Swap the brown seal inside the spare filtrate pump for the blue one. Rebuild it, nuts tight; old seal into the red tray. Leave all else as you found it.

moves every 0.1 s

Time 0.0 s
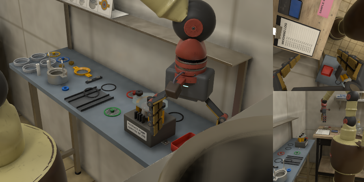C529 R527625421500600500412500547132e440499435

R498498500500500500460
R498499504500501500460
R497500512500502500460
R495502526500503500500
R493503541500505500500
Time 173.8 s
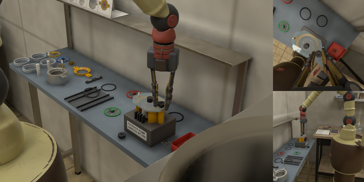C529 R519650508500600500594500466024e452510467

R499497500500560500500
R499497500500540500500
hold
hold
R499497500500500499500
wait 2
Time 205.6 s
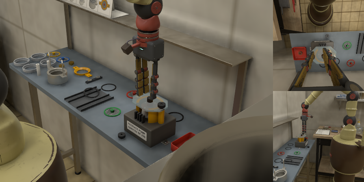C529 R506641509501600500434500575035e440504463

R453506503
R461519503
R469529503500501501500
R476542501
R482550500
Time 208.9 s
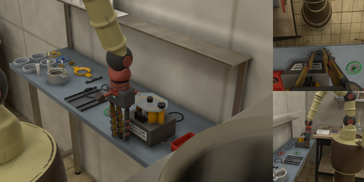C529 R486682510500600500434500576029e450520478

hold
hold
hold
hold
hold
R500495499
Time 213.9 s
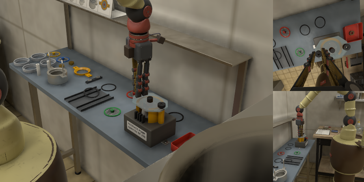C529 R501650528500600500549500413024e444510475

hold
R500497500501525500507
R500497500501550500500
R500497500500564500500
R500497500500564500500
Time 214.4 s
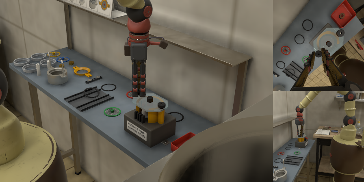C529 R501650529500600500486500401024e444510475

R500497500500564500500
R500497500501565500500
R500497499501565500500
R500497499500565500500
R500497499500565500500
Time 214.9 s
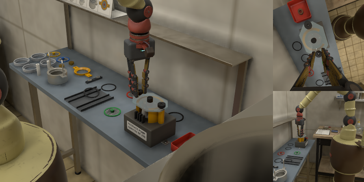C529 R501650529500600500405500469024e444510475

R500497499500565500500
R500497499500565500500
R500497499500564500500
R500497499500564500500
R500497499500565500500
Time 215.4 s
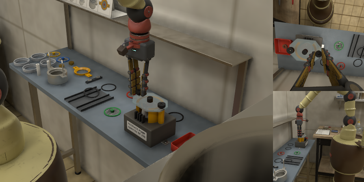C529 R502650528500600500431500572024e444510475

R499497499500565500500
R499497499500565500500
R499497499500565500500
R499497499501565500500
R499497499500565499500
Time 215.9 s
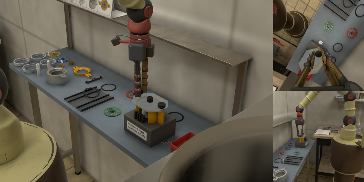C529 R502650528500600500535500594024e444510475

R499497499500564500500
R499497499501564500500
R499497500501565500500
R499497500500565500500
R499497500500565500500
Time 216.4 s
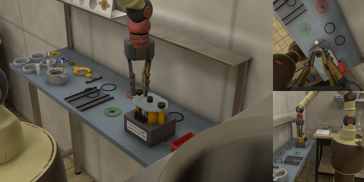C529 R501650528500600500600500509024e444510475

R499497500500565500500
R499497500500561500500
R499497500500540500500
hold
hold
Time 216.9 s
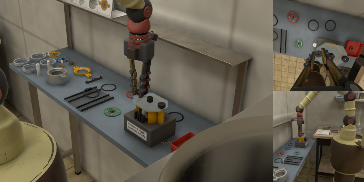C529 R501650528500600500583500444024e444510475

hold
R499498499
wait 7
R499498499500500500510
R499498499500500500508
hold
hold
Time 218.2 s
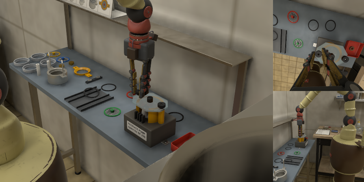C529 R501650528500600500583500444031e444510475

hold
hold
R499499500500494500500
R500498500500473499500
R500497499500450499500
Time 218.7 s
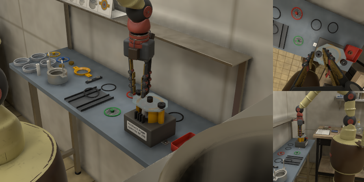C529 R501650528500600500590500456032e444510475

R499497499500438500500
R499498498500436500500
R500498499500435500500
R500498499500435500500
R500498499500435500500
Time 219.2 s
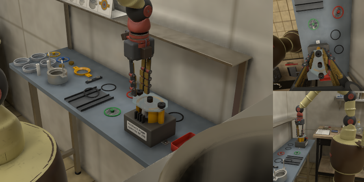C529 R501649528500600500573500569032e444510475

R499499499500436500500
R499499499500436500500
R499499499500435500500
R500498499500435500500
R500498500500435499500
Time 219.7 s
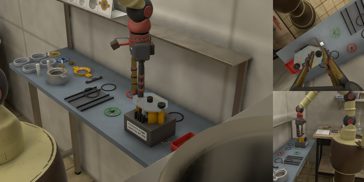C529 R502650528500600500470500595032e444510475

R500498500500435499500
R499499500500435500500
R499499499499436500500
R499498499500436500500
R499498500500435499500
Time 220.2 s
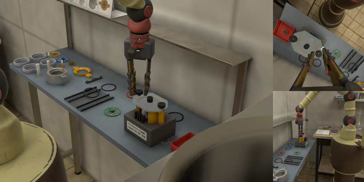C529 R502650528500600500401500514032e444510475

R499498500500435500500
R499499499500435500500
R499498499500436500500
R499498499500435499500
R499498500500435499500
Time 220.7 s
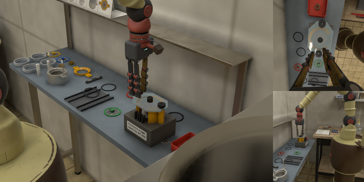C529 R502649528500600500445500417032e444510475

R499499499500435500500
R499499499500436500500
R499498499500436500500
R499498499500441500500
R499498499500462500500
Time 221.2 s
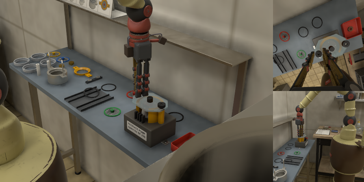C529 R501650528500600500538500408032e444510475

hold
hold
R499499499500500500489
hold
hold
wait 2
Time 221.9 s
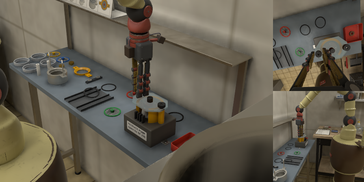C529 R501650528500600500551500414030e444510475

hold
hold
R499498499500516500500
R499498499500540500500
R500498499500558500500
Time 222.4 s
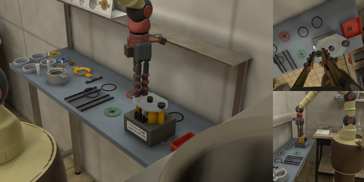C529 R501650528500600500529500404024e444510475

R500498499500564500500
R500498499500565500500
R500498499500565500500
R500498499500565500500
R500498499500565500500
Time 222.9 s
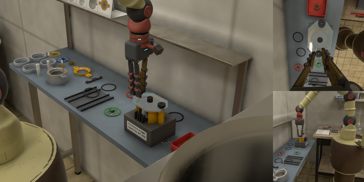C529 R501650528500600500426500432024e444510475

R500498499500565500500
R500498499500564500500
R500498499500564500500
R500498499500565500500
R500498499500565500500
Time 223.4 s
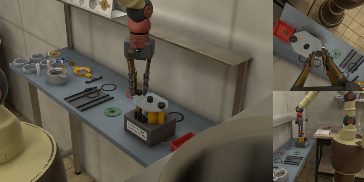C529 R502650528500600500407500537024e444510475

R500498499500565500500
R500498499500565500500
R500498499500565499500
R499498499500565499500
R499498499500565500500
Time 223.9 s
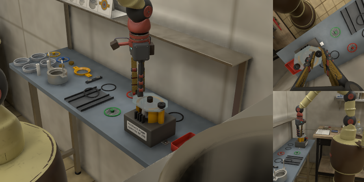C529 R501650528500600500493500600024e444510475

R499498499501565500500
R499498499501565500500
R499498499500565499500
R499498499500565500500
R499498499500564500500
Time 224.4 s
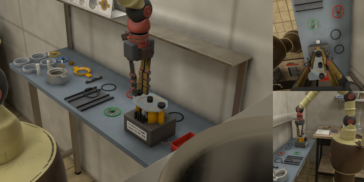C529 R501650528500600500587500549024e444510475

R499498499501564500500
R499498499500565500500
R499498499500565500500
R499498499500549500500
R499498499500525500500
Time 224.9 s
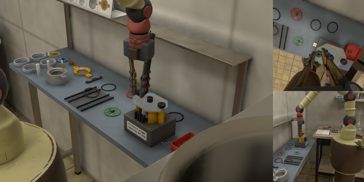C529 R501650528500600500589500454024e444510475

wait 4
R499498499500500500500
hold
hold
R499498499500500500510
R499498499500500500508
hold
hold
hold
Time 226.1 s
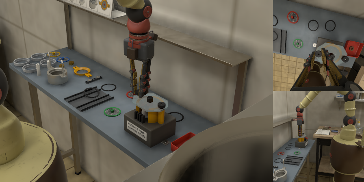C529 R501650528500600500583500444024e444510475

hold
R499498499
hold
R499498499500494500500
R499498499500473500500
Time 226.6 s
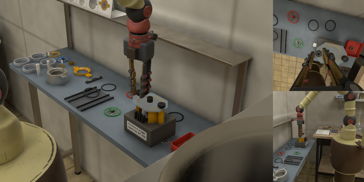C529 R501650528500600500584500446032e444510475

R500498499500450500500
R500499499500438500500
R500499499500436500500
R499499499500435500500
R499498499500435500500
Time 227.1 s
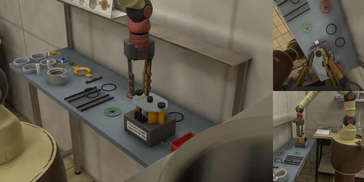C529 R501650528500600500592500540032e444510475

R499498499500435500500
R500498499500435500500
R500498499500435500500
R500499499500436500500
R499499499500436500500
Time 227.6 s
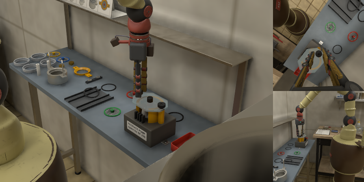C529 R501650528500600500503500600032e444510475

R499499499500435500500
R499498500500435500500
R500498500500435500500
R500498500500435500500
R499498499500435500500
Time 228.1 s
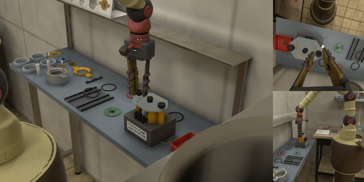C529 R502650528500600500417500556032e444510475

R499498499500436499500
R499499500500436499500
R499499500500435500500
R499499500500435500500
R499498499500435500500
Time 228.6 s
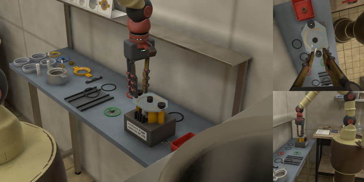C529 R501650529500600500420500440032e444510475

R499498499500436500500
R499498499500436500500
R499498499500435500500
R499499499500435500500
R499499499500441500500
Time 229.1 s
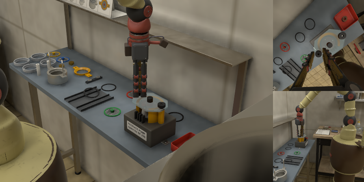C529 R501650528500600500519500402032e444510475

R499499499500463500500
R499498499500485500500
hold
hold
R499498499501500500489
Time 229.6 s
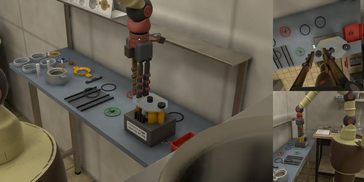C529 R501650528500600500550500414032e444510475

hold
hold
hold
hold
hold
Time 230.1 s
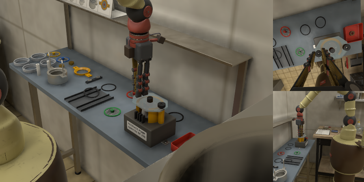C529 R501650528500600500550501414024e444510475

R499499499500501499500
R499499499500516500496
R499499499500540500500
R500499499500558500500
R500499499500564500500
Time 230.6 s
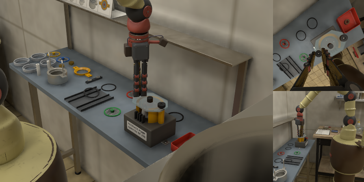C529 R501650528500600500507500400024e444510475

R500499499500564500500
R500499499500565500500
R500499499500565500500
R500499499500565500500
R500499498501565500500
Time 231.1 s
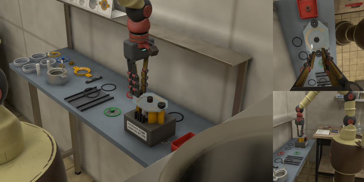C529 R501650529500600500419500441024e444510475

R500499498501565500500
R500499498500565500500
R499499498500565500500
R499499498500564500500
R499499498501564500500
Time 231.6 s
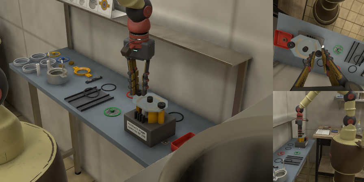C529 R502650528500600500418500557024e444510475

R499499498500565500500
R499499498500565500500
R499499498500565501500
R499499498501565500500
R498499498501565500500
